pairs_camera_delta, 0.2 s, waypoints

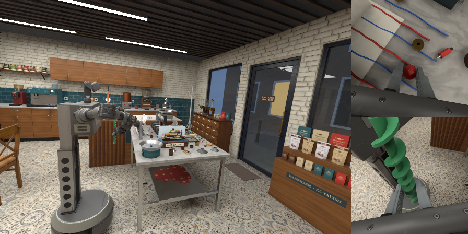R -555 155 1344, -73 44 52, 54 -10 84, 25. L -491 265 2257, 38 79 48, 61 17 -77, 26. Base. Camera 678, 7 -98 -16

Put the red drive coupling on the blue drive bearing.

R: position x=+0 y=+0 z=+0 grip=-5 | L: position x=-1 y=-17 z=-3 rotation rx=+0.1 ry=+0.0 rz=+0.0 grip=-11 | base forward=+0 left=+0 turn_left=+0.0
